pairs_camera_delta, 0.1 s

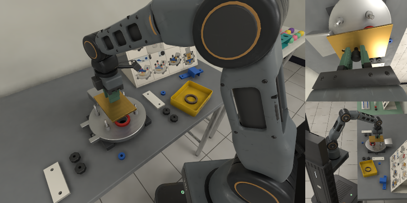R -144 -21 565, -3 70 71, 62 57 -54, 23. Base. Camera 529, 2 -70 -71

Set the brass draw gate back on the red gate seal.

position x=+1 y=+2 z=+2 rotation rx=+0.0 ry=+0.1 rz=-0.1 grip=-23 | base forward=+0 left=+0 turn_left=+0.0
